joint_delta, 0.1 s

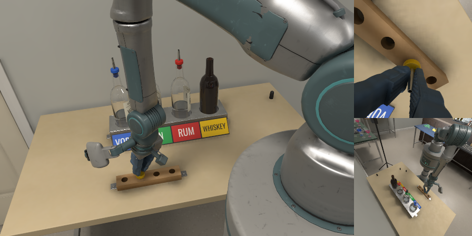R joints -37 64 116 -1 -18 10, 429 306 58, 24 19 -95, -47 88 5, 6. Torso joints 364. Base. Camera -203 285 717, 79 -14 -60, -21 -98 -5

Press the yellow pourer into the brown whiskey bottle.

R502459524496518502494 B500500500
